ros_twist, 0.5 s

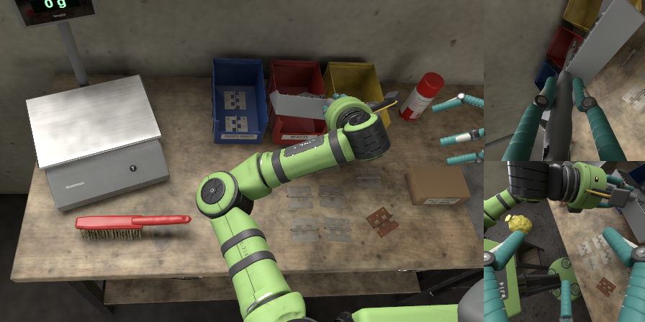R 405 -69 475, 6 80 -60, 99 0 11, 102. L 571 53 347, 77 -10 -63, -42 -82 -39, 26. Camera 36 366 1039, 49 -12 -86, -6 -99 11

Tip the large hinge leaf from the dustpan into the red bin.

right_twist: {linear: {x: 0.000, y: 0.000, z: 0.000}, angular: {x: 0.00, y: 0.00, z: 0.00}}
right_gripper: {position: 0.102}
left_twist: {linear: {x: 0.007, y: -0.001, z: 0.005}, angular: {x: 0.00, y: 0.04, z: 0.00}}
left_gripper: {position: 0.000}
